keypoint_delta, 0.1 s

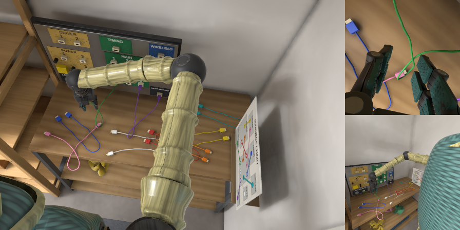R -318 1070 689, 0 99 14, 98 -3 20, 43. Camera 1954, 7 85 52, 100 -8 0

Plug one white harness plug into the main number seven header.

R555495481498501479499500506
